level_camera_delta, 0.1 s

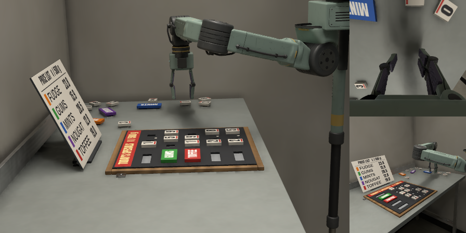R 14 412 2069, 0 100 -1, 100 0 4, 52. Base. Camera 485, -1 23 97, 100 4 0

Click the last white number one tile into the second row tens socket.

R505506561501500500500 B500500500
